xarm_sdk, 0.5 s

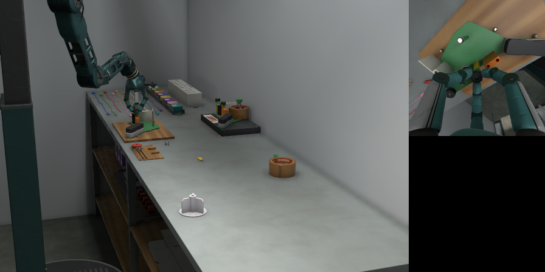R 395 351 897, 0 0 -100, -93 -37 0, 22, tips 0 -19 153, 16 9 153, -16 9 153. Base. Camera -117 -2298 1526, 29 92 -27, 95 -30 0
arm.set_servo_cartesian([395.3, 351.2, 897.2, -179.9, 0.1, -68.2])
arm.set_gripper_position(124)
arm.move_thumb(0.0, -19.5, 152.7)
arm.move_index(16.3, 9.4, 152.9)
arm.move_middle(-16.4, 9.4, 153.1)
base.move(0.0, 0.0, 0.0)

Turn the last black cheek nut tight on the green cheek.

arm.set_servo_cartesian([396.2, 351.4, 897.7, -180.2, 0.3, -107.0])
arm.set_gripper_position(25)
arm.move_thumb(0.0, -11.0, 148.5)
arm.move_index(5.2, 2.8, 147.1)
arm.move_middle(-4.8, 2.7, 147.1)
